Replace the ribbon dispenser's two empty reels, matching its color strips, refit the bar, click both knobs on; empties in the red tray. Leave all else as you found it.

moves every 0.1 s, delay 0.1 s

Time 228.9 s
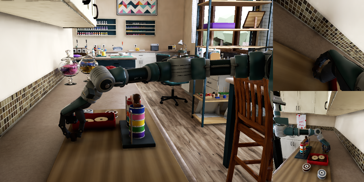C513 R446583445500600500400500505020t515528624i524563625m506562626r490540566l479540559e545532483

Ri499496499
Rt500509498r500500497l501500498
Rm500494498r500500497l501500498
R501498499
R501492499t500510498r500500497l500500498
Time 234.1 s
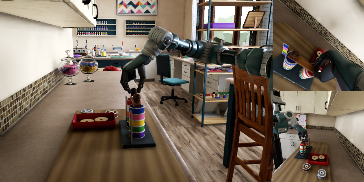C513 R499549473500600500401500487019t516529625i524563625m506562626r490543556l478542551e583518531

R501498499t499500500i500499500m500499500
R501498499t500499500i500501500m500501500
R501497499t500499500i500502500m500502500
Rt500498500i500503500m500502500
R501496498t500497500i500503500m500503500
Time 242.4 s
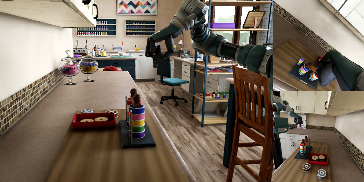C513 R519522451487599495402487488000t520541600i516563628m506543589r490538575l478537563e581506528

Rt496455514i503531497m499552527r498565539l493559538
Rt498472499i502522495m500535507r499547516l493560516
Ri503510497m500517499r500523500l498538495
Rm500509500r500511498l500515493
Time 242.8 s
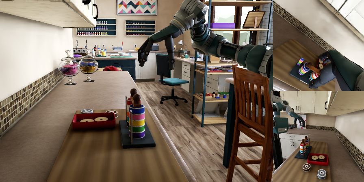C513 R519522451488599495402487488095t515491624i519602625m504599625r488598623l471595607e581506528

hold
Ri500503499
hold
hold
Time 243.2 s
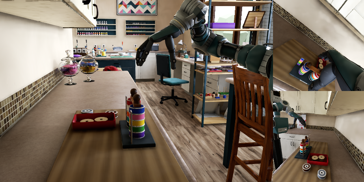C513 R519522451488599495402487488096t515488623i521603625m504606626r488607622l472601604e581506528

hold
hold
hold
hold
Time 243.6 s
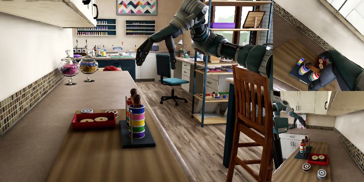C513 R519522451488599495402487488096t515488623i521604625m504606626r488607622l472601604e581506528

hold
hold
hold
hold
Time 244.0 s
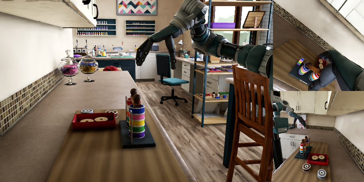C513 R519522451488599495402487488096t515488623i521604625m504606626r488607622l472601604e581506528

done
